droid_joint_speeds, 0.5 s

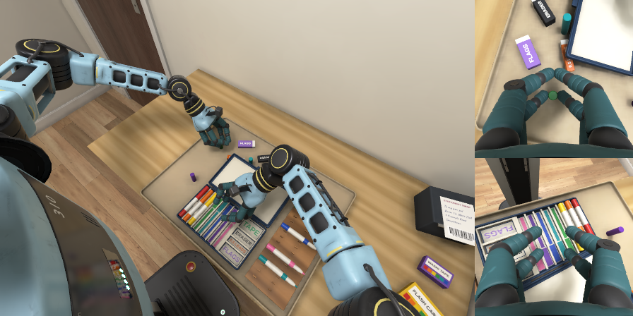R joints 68 20 -90 83 115 -82 -22, 337 23 860, -61 32 -72, 26 95 20, 30, tips 19 -23 131, 19 23 132, -19 23 131, -19 -23 132. L joints 71 67 -97 99 -73 41 -140, 489 223 831, 21 -53 -82, -93 -37 0, 0, tips 19 7 132, 19 -7 132, -19 -15 131, -19 13 131. Torso joints 692. Base. Camera 225 -176 1431, 35 43 -83, 75 -67 -3

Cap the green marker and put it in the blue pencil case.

[-0.07, 0.46, 0.15, -0.16, 0.23, 0.24, 0.34, 0.73, 0.000, 0.000, 0.000, 0.000, 0.000, 0.000, 0.000, 0.000, 0.000, 0.000, 0.000, 0.000, 0.16, 0.11, 0.06, 0.15, -0.01, 0.18, 0.14, 1.00, 0.000, 0.000, 0.000, 0.000, 0.004, -0.003, 0.000, 0.005, -0.002, 0.000, -0.005, -0.002, 0.000, 0.000, 0.000, 0.000]
